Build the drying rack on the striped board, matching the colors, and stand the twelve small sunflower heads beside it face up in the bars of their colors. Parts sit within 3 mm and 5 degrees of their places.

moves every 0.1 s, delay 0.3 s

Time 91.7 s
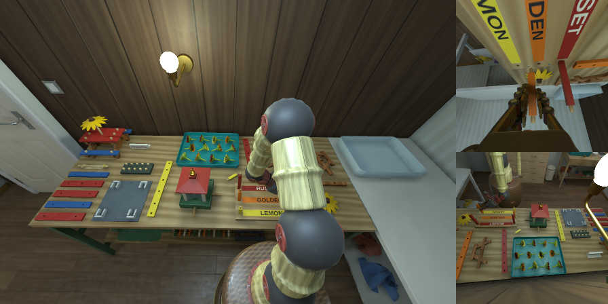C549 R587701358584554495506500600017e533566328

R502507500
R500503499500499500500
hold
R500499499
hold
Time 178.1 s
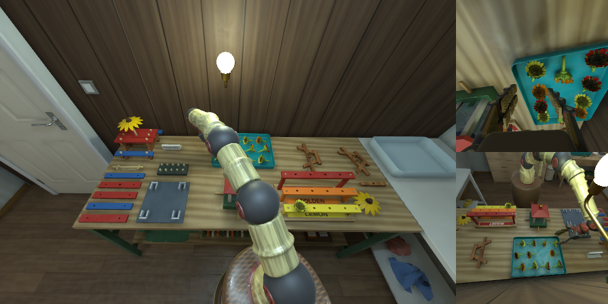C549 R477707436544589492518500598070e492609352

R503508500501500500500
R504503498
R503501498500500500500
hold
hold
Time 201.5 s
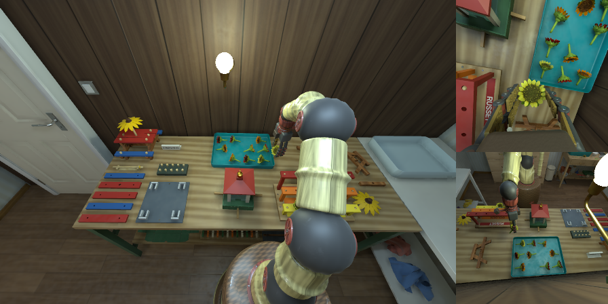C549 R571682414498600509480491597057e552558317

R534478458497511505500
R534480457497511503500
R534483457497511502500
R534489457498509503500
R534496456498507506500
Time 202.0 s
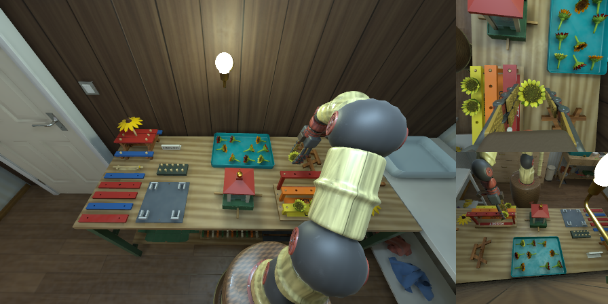C549 R590671389485599506501494600057e559551303

R534504455498503509500
R534510455499500511500
R532515456499498512500
R530519457499497514500
R528521459500495515500
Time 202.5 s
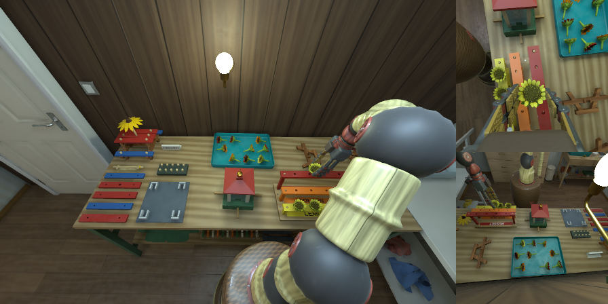C549 R609670367473596506511497599057e568550295

R527522462500494514500
R521521469499495511500
R515519476499496509500
R508515485500497505500
R504511492500498502500
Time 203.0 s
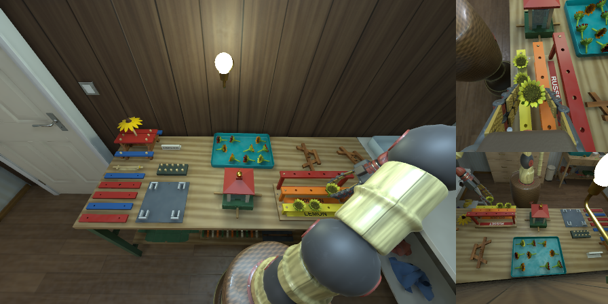C549 R622681348450587503504499600057e588561296

R501506496
R500502498500500500500
Re508499504
hold
R500499499
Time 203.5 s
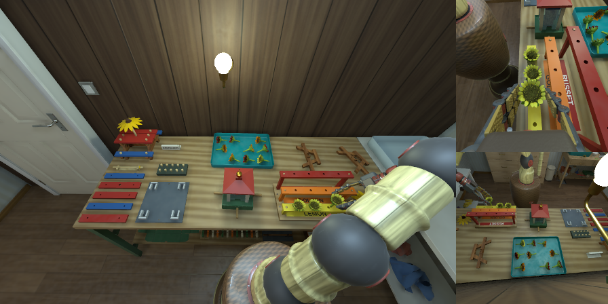C549 R626688343444583500500500600057e594566297

hold
hold
hold
R499498499
R498498500
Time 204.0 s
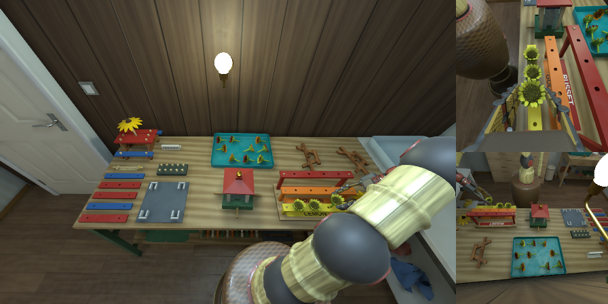C549 R626688343444583500500500600057e595566297

hold
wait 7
R499499498
R499501499
R499503499501500500500
R500503500
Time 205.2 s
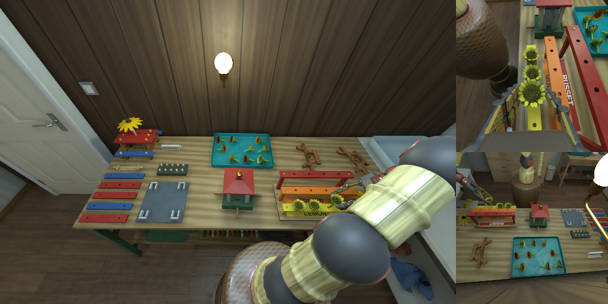C549 R625688343444583500500500600057e595566298

R500503499501500501500
R499503499
R499503499501500500500
R499503499
R499504499
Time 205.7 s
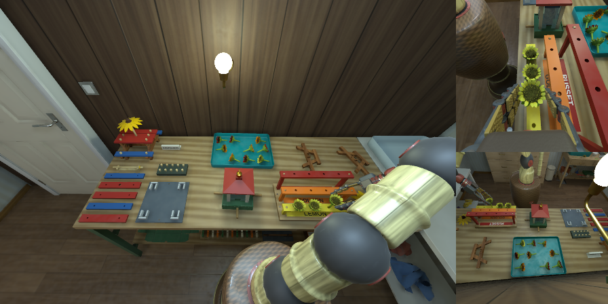C549 R626691343443582501500499600057e596567298

R499504499
R500504499
R500504499
R499504498
R499503498
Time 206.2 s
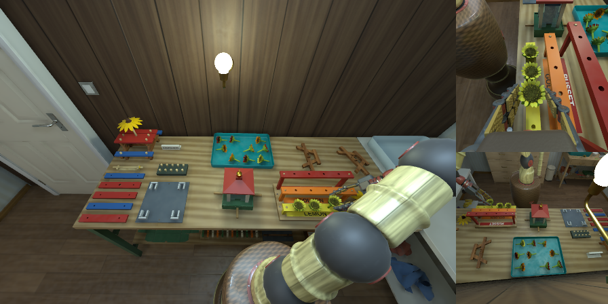C549 R625693344443582501500498600057e597568299

R499503499
R500504499
R500504499
R500504499
R499504499
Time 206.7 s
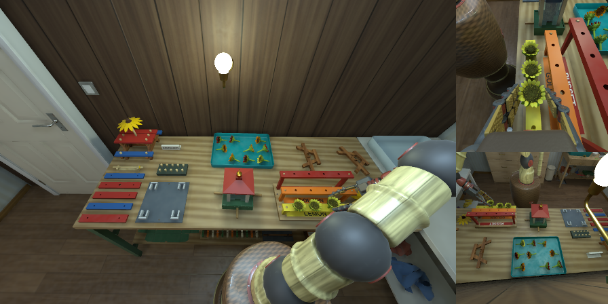C549 R625696344443582502500498600057e598570299

R499504499
R499504499
R499504498
R500504498
R500503499
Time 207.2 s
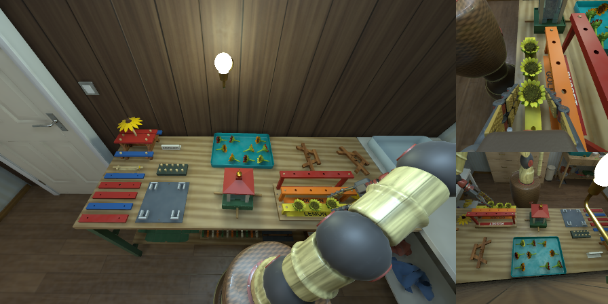C549 R625700344443582501500498600057e599571300

R499504499
R499504499
R499503499
hold
hold
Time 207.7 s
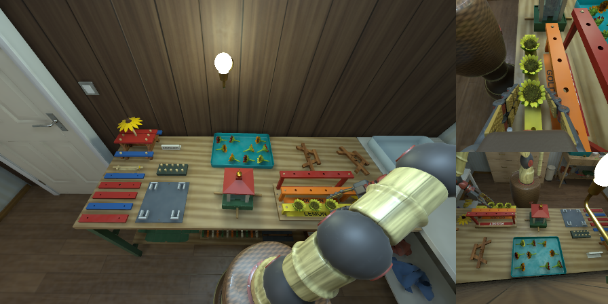C549 R625703343443582501500498600057e600573301

hold
R499498498500500500510
R500498498500500500508
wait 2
R499499499
hold
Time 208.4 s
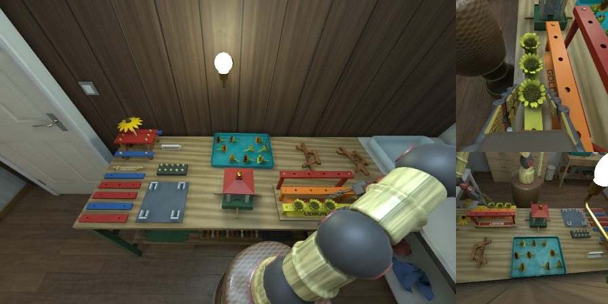C549 R625703343443582501500498600057e600573301

R501495499
R505486499
R505475503500500498505
R500465510500501495500
R489462520500501491500
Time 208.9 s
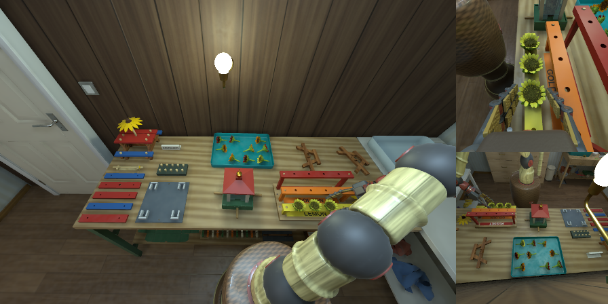C549 R626701343443582501500498600065e600573300

R475469528499502488500
R466478532499502487500
R464481534499501486500
R465482534499501486500
R464483534499501487500
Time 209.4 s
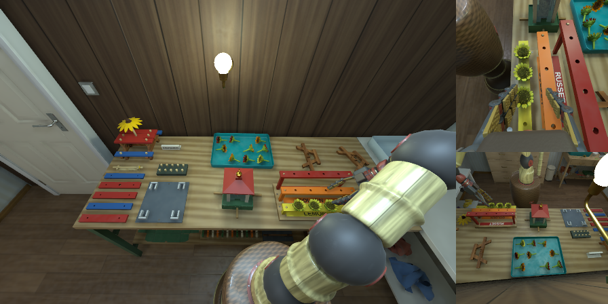C549 R620687354456590502503499600069e583559300

R464485534499500487500
R464486536499499488500
R463490536498497489500
R463495536498494490500
R463502537499492491500
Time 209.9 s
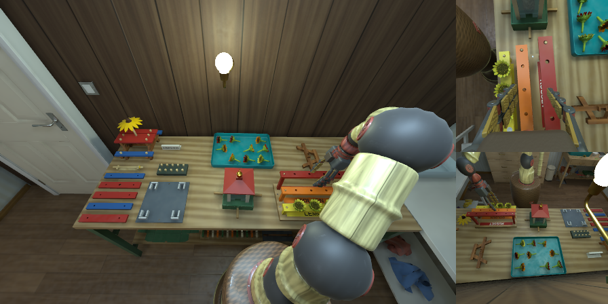C549 R601679373481598499503501600070e564551302

R465508537499490492500
R466514536499489493500
R466517535499490491500
R466518535500492489500
R466518534501495487500
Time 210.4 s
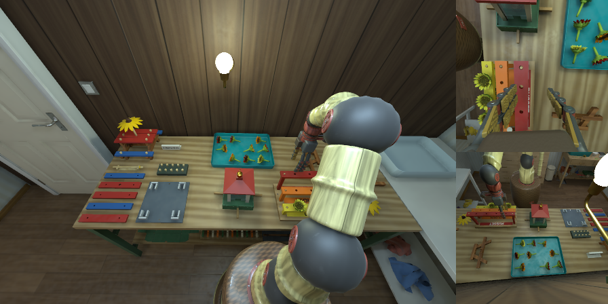C549 R582680393500600494490506599070e554555314

R467519533501498486500
R467521534501500487500
R467522534501501488500
R467522534502501488500
R468521533502502488500
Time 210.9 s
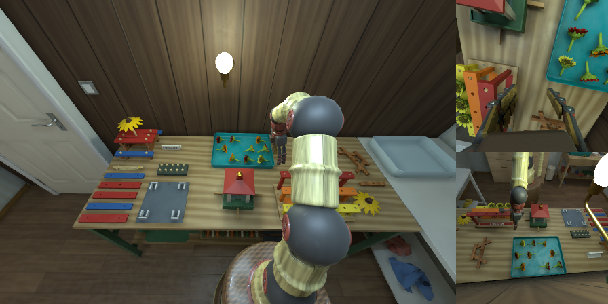C549 R564691412523597493482511598070e541566331

R469520531501503489500
R475519527501502491500
R484520519501501494500
R494518510501501497500
R502513503
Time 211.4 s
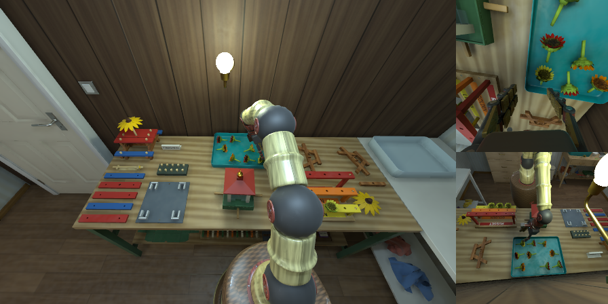C549 R547703430543590493488514598070e527586347

R504508500501500500500
R503504499
R501501499
hold
hold
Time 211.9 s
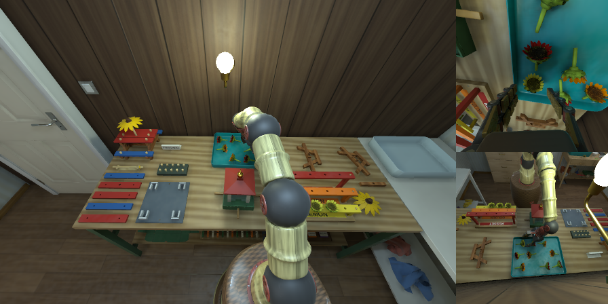C549 R545712434547588493490513599070e525593351

hold
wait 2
R501499498
hold
hold
R500497499
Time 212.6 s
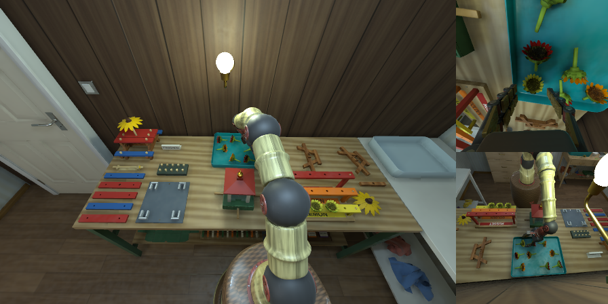C549 R546712434547588493490513599070e525593351

hold
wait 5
R500500499502501499497
R500501499503502497500
R499502498504503496500
R499504498505504496500
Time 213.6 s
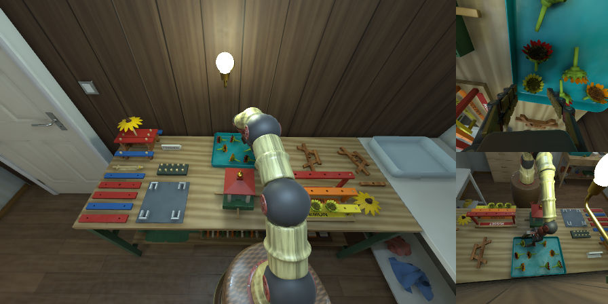C549 R546712434548588494491512599070e525593351

R500505498505504496500
R500506499505503496500
R502507499505503496500
R504509498504503496500
R508513498503503497500
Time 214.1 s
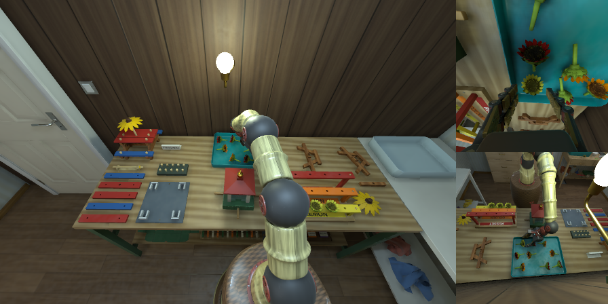C549 R546715434553585497497505600067e523595351

R511517499
R511515499
R509510499
R505504499
R502501498
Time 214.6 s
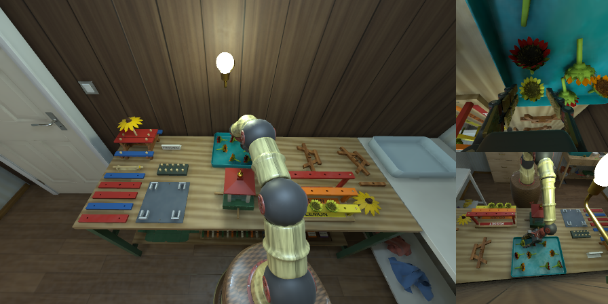C549 R550724434557582499502500600067e524600353

R500499499
R500499499500500499485
hold
hold
hold
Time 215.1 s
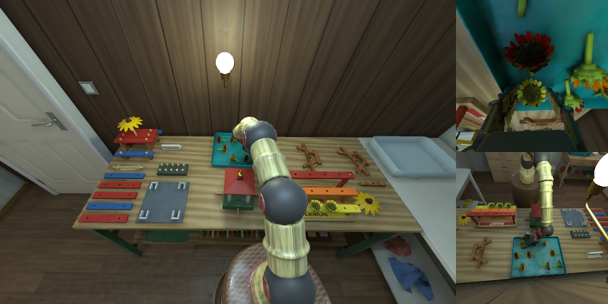C549 R552725434557582499501500600067e524601353

hold
hold
hold
hold
R495490498
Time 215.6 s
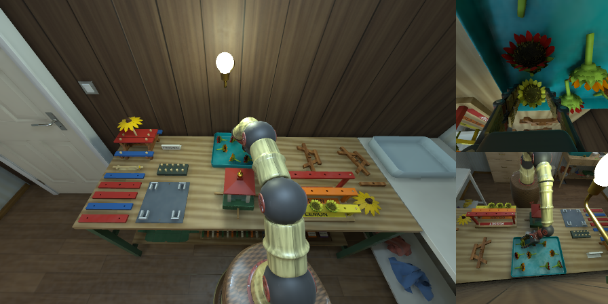C549 R552725434558582499501500600056e524601353

R491479497501500501500
R492465493501500502500
R498457486500499504500
R513458477499498506500
R527464470499498508500
R534468467499499509500
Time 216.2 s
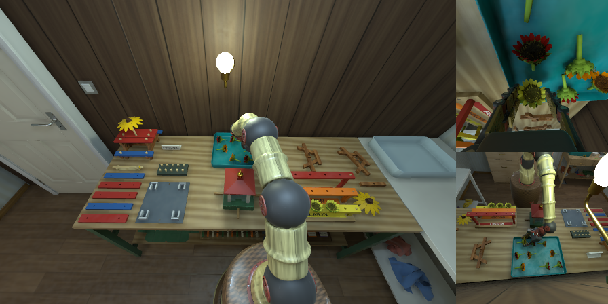C549 R550711430554584501500499600056e525590347

R534468468499500509500
R533469468499501509500
R533469468499502509500
R533469468499504509500
R533468467500507510500
